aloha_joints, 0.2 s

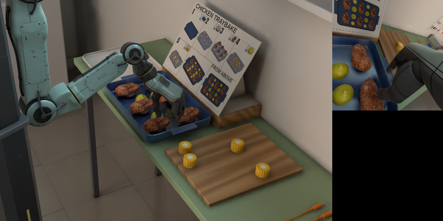R joints 22 -9 124 -24 -88 39, 428 -215 936, 1 1 -100, 41 -91 -1, 31, tips 19 22 149, 19 91 150, 8 53 88, -13 48 79. Torso joints 745. Base. Camera -662 -1079 1900, 64 52 -56, 64 -77 2
[0.385, -0.149, 2.170, -0.421, -1.528, 0.681, 0.27, 0.019, 0.022, 0.149, 0.019, 0.091, 0.150, 0.008, 0.053, 0.088, -0.013, 0.048, 0.079, 0.745, 0.000, 0.000, 0.000]

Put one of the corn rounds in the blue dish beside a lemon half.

[0.507, -0.129, 2.152, -0.423, -1.525, 0.660, 0.27, 0.019, 0.022, 0.149, 0.019, 0.091, 0.150, 0.008, 0.053, 0.090, -0.013, 0.049, 0.079, 0.745, 0.000, 0.000, -0.001]
